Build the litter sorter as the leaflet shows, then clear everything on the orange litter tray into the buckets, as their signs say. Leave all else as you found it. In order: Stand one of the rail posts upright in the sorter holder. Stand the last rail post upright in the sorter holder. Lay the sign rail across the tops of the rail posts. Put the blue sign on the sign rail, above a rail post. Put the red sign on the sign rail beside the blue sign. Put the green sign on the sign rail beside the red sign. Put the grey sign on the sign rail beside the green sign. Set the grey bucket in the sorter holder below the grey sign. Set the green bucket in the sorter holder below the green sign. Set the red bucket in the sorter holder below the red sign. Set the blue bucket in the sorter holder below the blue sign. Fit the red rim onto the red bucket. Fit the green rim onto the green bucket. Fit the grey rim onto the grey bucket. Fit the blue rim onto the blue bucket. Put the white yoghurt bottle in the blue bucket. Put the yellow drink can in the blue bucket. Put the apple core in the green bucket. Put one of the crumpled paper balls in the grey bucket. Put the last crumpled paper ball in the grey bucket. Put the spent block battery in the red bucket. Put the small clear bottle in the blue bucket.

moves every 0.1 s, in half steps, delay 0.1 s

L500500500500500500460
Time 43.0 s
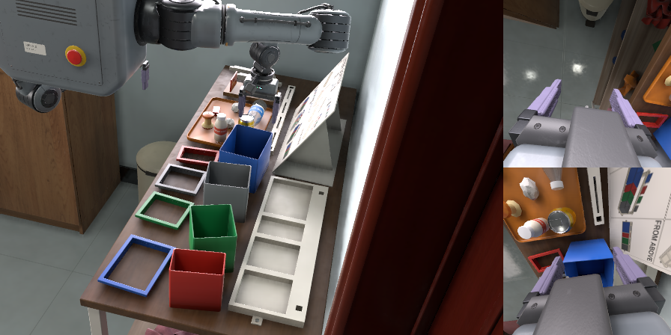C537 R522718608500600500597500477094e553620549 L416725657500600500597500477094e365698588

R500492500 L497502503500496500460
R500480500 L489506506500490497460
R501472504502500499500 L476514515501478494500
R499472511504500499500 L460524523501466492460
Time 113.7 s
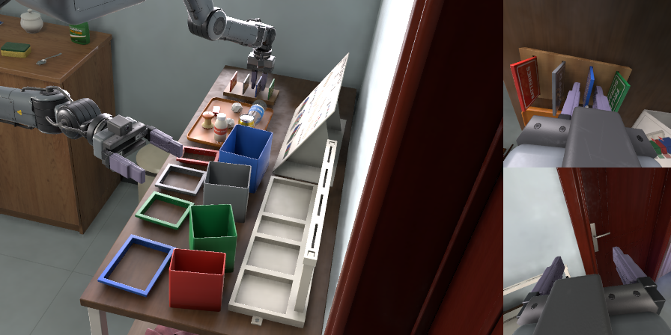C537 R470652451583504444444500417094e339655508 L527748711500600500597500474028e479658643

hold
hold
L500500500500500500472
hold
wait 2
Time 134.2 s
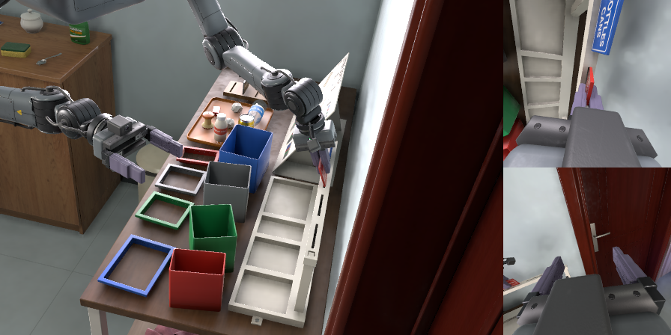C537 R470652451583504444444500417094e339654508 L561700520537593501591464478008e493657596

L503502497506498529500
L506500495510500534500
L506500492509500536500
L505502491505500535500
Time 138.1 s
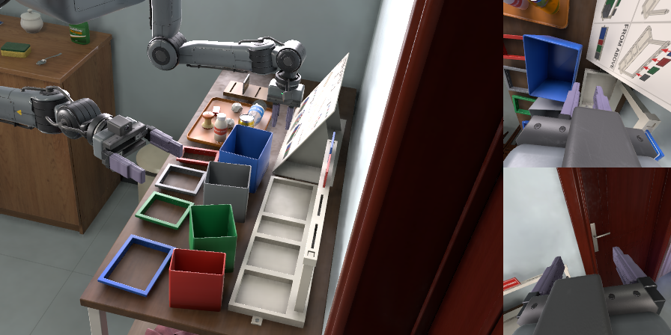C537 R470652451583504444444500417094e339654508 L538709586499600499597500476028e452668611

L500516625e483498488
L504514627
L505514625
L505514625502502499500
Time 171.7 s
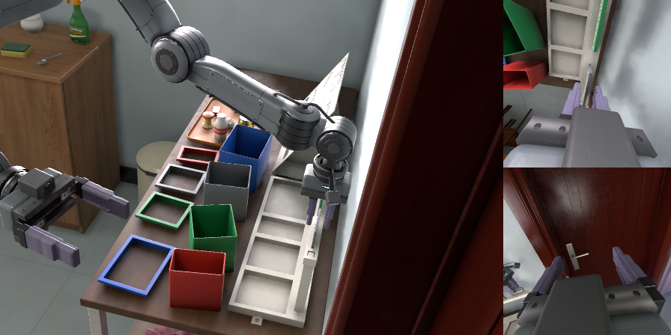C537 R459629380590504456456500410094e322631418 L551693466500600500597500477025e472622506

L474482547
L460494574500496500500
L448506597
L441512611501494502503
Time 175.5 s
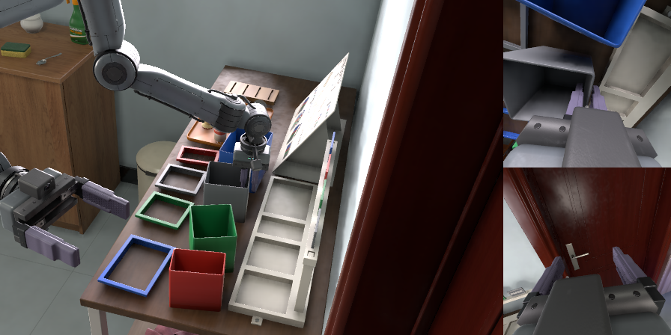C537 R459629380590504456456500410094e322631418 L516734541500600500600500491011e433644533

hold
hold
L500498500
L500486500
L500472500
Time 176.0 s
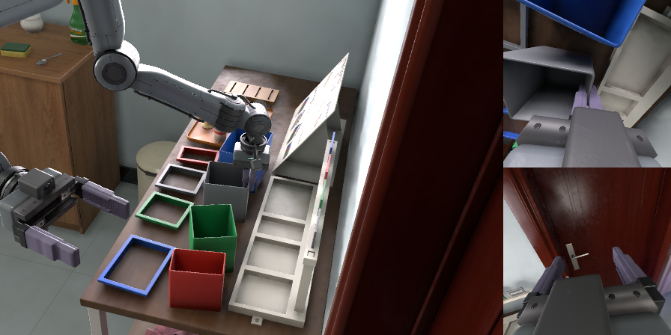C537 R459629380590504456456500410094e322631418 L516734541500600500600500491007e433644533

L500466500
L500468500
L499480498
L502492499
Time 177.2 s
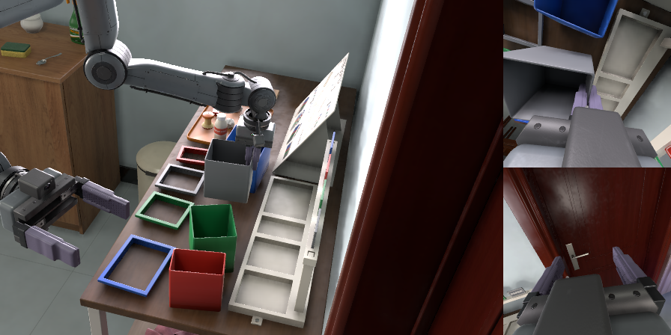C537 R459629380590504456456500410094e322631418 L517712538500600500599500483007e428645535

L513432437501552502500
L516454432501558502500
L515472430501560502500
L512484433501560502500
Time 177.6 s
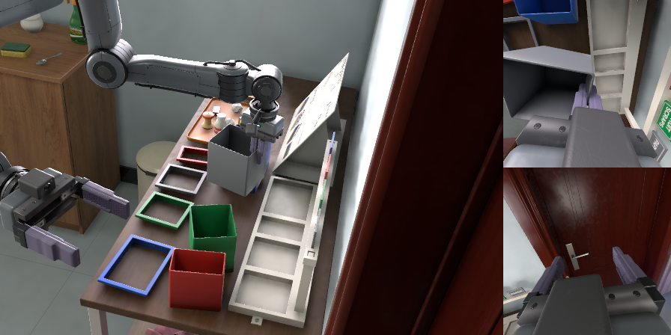C537 R459629380590504456456500410094e322631418 L520699524500600501584501445007e429645536

L509488438501560502500
L504490445500560500500
L499492452500560500500
L495494457500560500500
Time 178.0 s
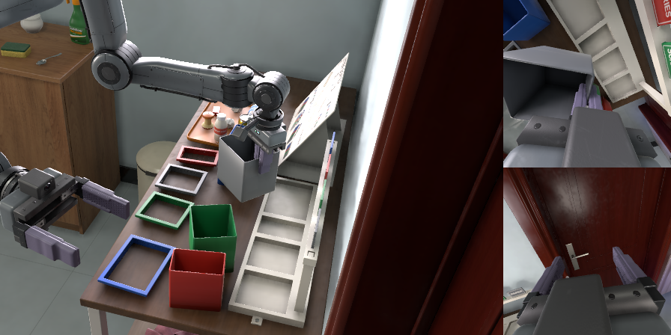C537 R459629380590504456456500410094e322631418 L521697511501600502550502413007e433644534

L495494460500560500500
L493494464502558499500
L490496469503558500500
L487496472501560502500
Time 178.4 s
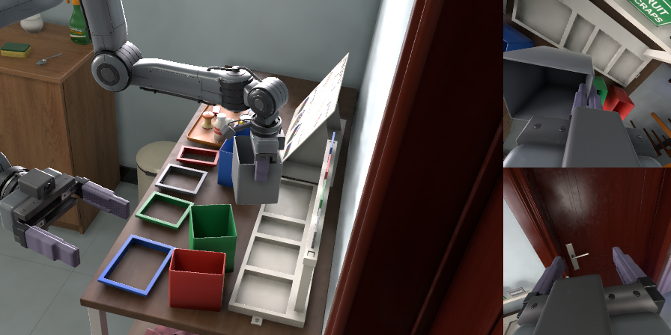C537 R459629380590504456456500410094e322631418 L520696502502600503506502400007e434644532

L485496473500560500500
L485498476500560497500
L483498480502560499500
L482498481500560500500e493500485
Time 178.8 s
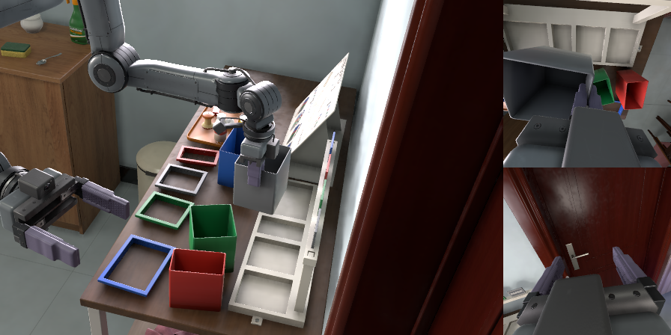C537 R459629380590504456456500410094e322631418 L516695497504600502460503408007e433644530

L481498480500560500500e492500484
L481498480500560497500e490500488
L481498480500558497500
L482498478500558500500
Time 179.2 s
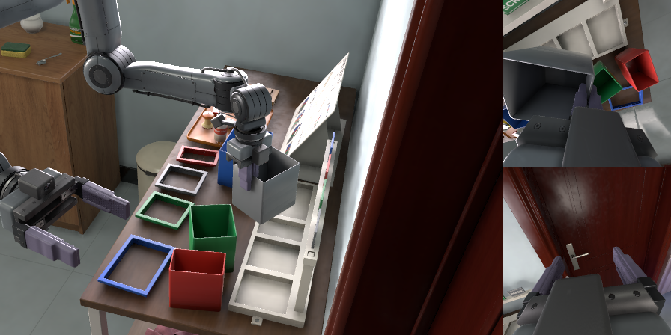C537 R459629380590504456456500410094e322631418 L512695492506600499423504436007e431644528

L484498477500560500500
L485496473499560498500
L487496469499558498500
L492498465499556498500
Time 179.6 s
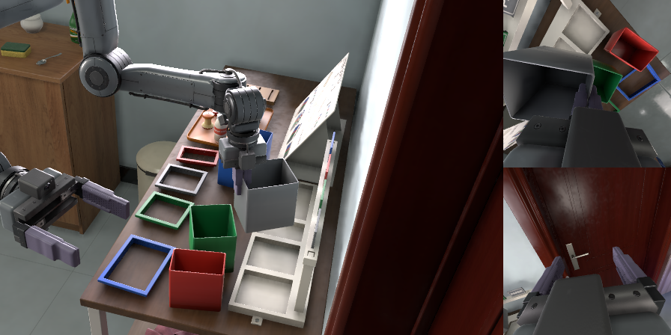C537 R459629380590504456456500410094e322631418 L508694487505600496403504477007e429644524

L498496460499550498500
L503498456499540498500
L513508450499528498500
L522524448500520500500
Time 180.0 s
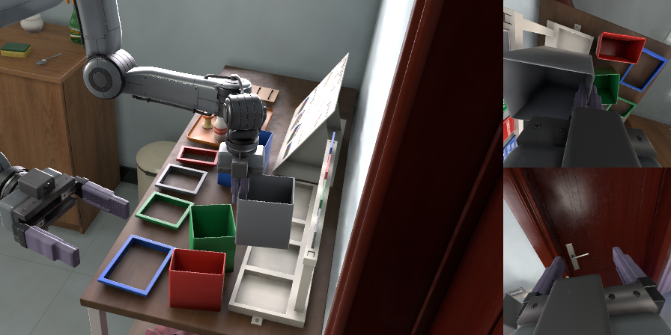C537 R459629380590504456456500410094e322631418 L508695477504600493401505512007e432643520

L523556452499512498500
L517588465499508498500
L508602485
L504596492
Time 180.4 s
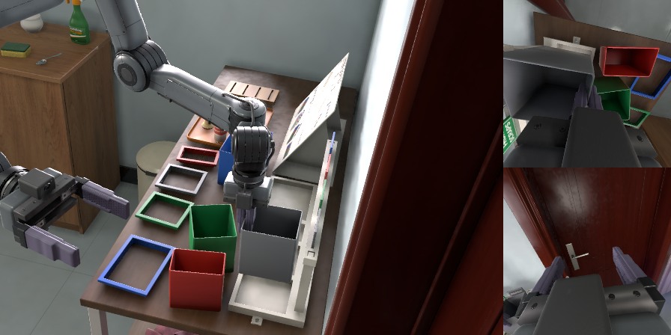C537 R459629380590504456456500410094e322631418 L513709468503600494403504522007e448641527

L500574497499500498500
L501548502
L503528500
L502516499
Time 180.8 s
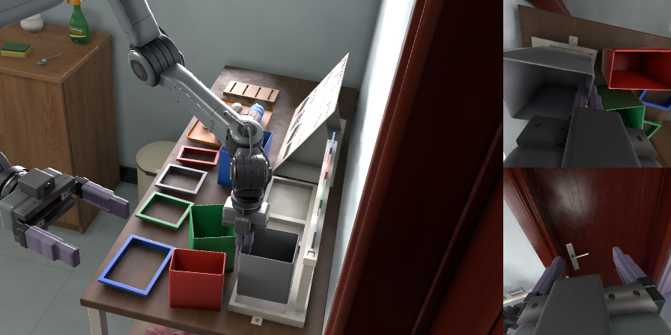C537 R459629380590504456456500410094e322631418 L513724468503600494403505522007e455638531

L499506498
L500502500
L500502500
L502500499499500498500
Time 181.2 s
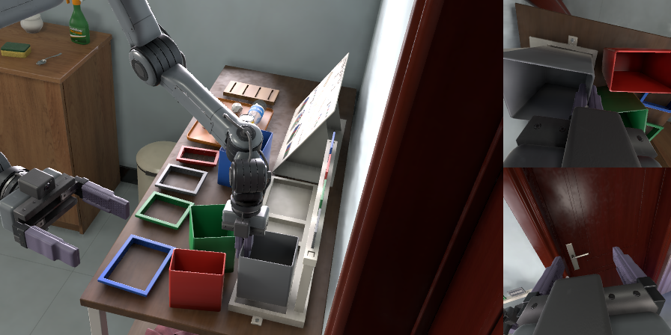C537 R459629380590504456456500410094e322631418 L513726468503600493403505522007e456638530

hold
hold
L500500497
L502502496
L502506496499502498500
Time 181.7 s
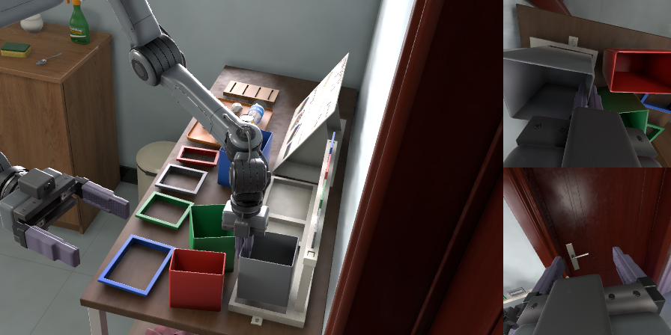C537 R459629380590504456456500410094e322631418 L513726467504600493403505522007e456638531

L499508498
L498510501
L498512501
L499506506
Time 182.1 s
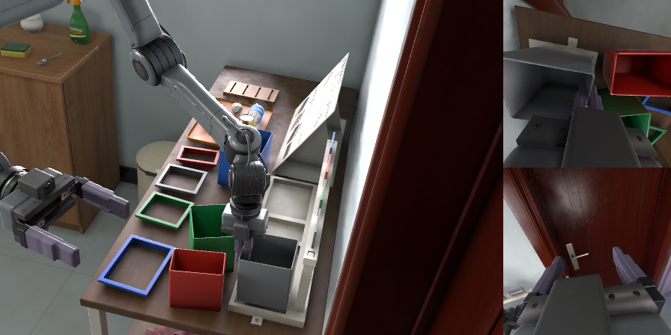C537 R459629380590504456456500410094e322631418 L513728467504600492403506523007e457638530

L495502509502498499500
L497504505504498502500
L500506497507500502500
L505506493509500505500
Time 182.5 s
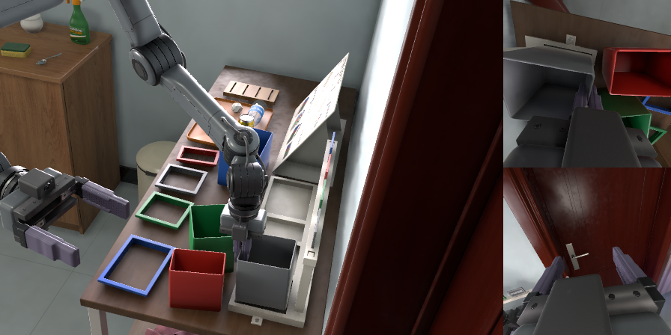C537 R459629380590504456456500410094e322631418 L512729468504600493403505522007e456638530

L503508495509500505500
L505508496
L503510497
L502510496
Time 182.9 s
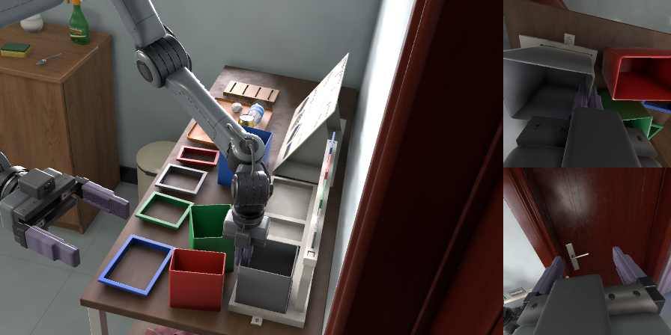C537 R459629380590504456456500410094e322631418 L513731467501600499403501523007e460635525

L502508496
L503504497
hold
hold
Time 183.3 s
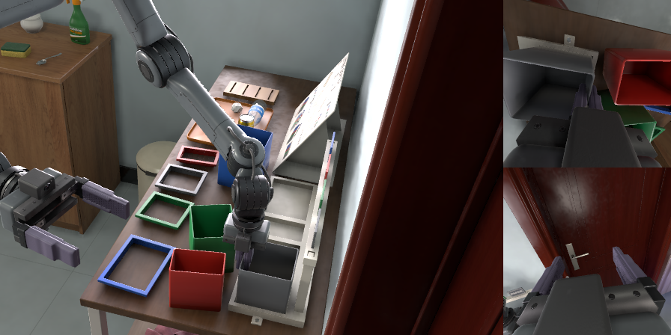C537 R459629380590504456456500410094e322631418 L513733466501600500403501523007e461635523

L500502500500500500519
hold
hold
hold
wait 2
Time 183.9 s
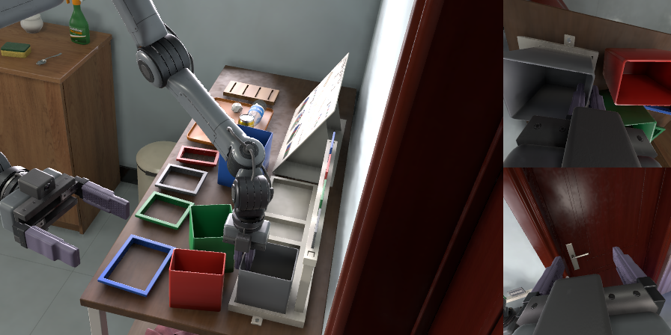C537 R459629380590504456456500410094e322631418 L513733466501600500403501523020e461635523

L500498500
L500488500
L500474500
L500452500
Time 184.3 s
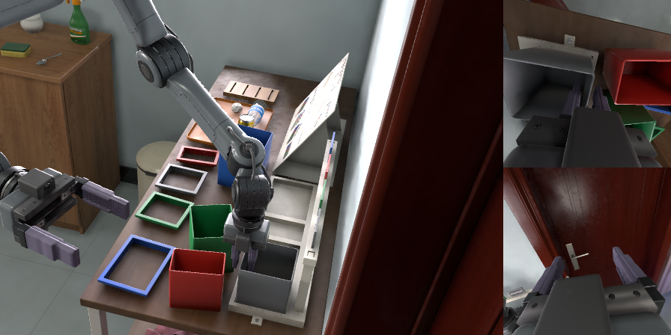C537 R459629380590504456456500410094e322631418 L513732466501600500403501523026e461635523

L500436500
L500446500500498500500
L500464500500494500500
L498478501500486500500
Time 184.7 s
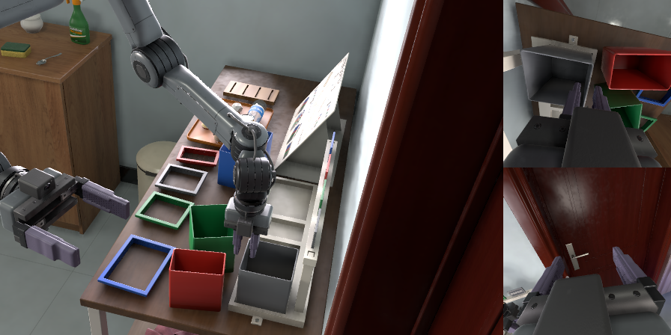C537 R459629380590504456456500410094e322631418 L513720466501600499402501522026e457637526

L497486503500474500500
L493490504501460502500
L493490504501448502500
L493490504500444500500
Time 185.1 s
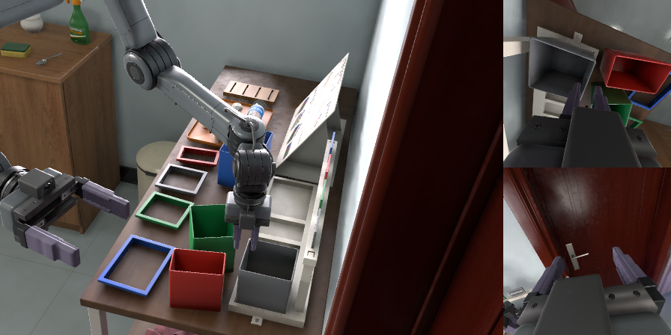C537 R459629380590504456456500410094e322631418 L513717467501600500400501502026e453639526

L491492508500442500500
L488492510500440500500
L483490514500442500503
L476492518500450500500
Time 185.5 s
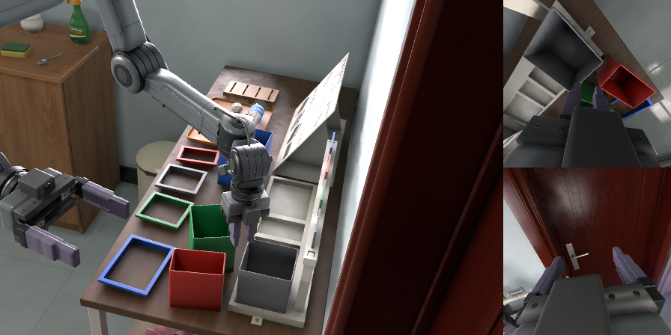C537 R459629380590504456456500410094e322631418 L511714468501600500409501459026e446641526

L469492523500460500500
L465494527500468500500
L463496528500470500503
L466498525501462502500
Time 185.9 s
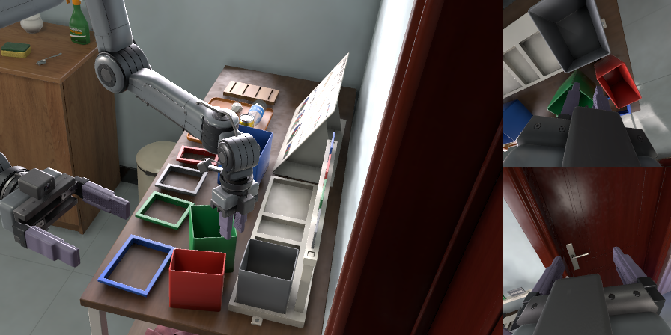C537 R459629380590504456456500410094e322631418 L504713473501600500427500431029e436644529

L475500520501454502500
L483502514500446500500
L488504510500442500500
L491504505500442500500
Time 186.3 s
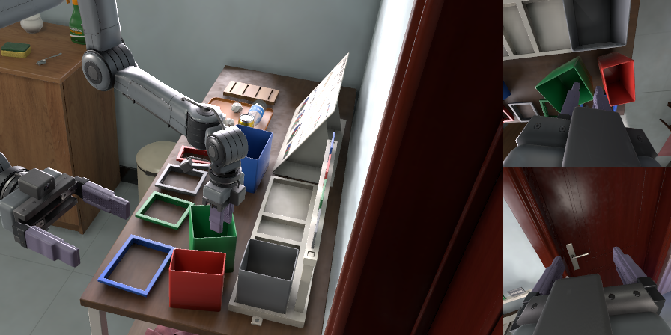C537 R459629380590504456456500410094e322631418 L498712478500600500455500411029e428645533

L494504502500442500500
L495506504500448500500
L495508504500456500500
L497510503500468500500
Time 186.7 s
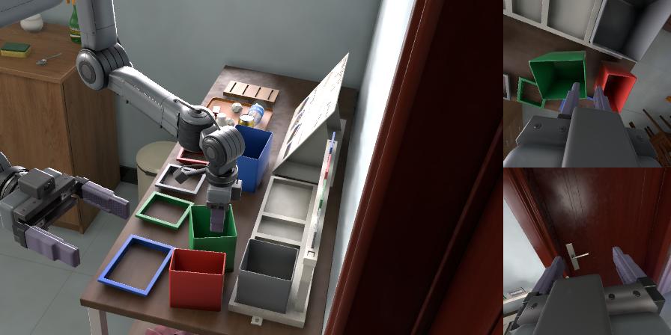C537 R459629380590504456456500410094e322631418 L497714479500600500497500400029e425645533

L498512501500480500500
L500512500500490500500
L499510498
L500508500
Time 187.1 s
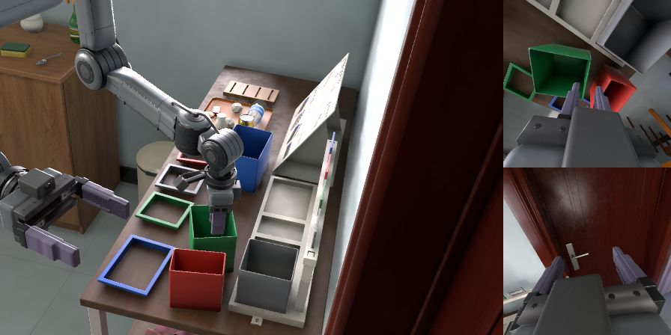C537 R459629380590504456456500410094e322631418 L496716479499600500515500401029e425645532

L500504500
hold
hold
L500510500
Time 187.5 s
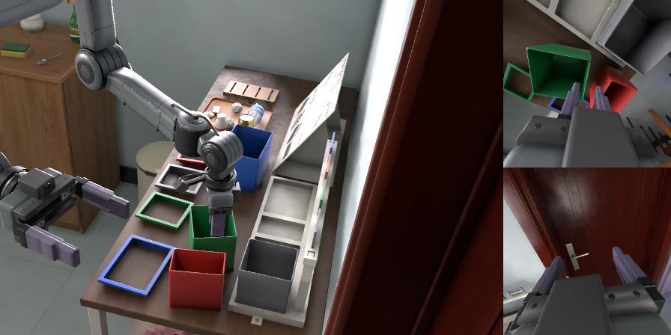C537 R459629380590504456456500410094e322631418 L496717479500600500515500401029e425645532

L501522502
L500538503
L501552502
L501558502
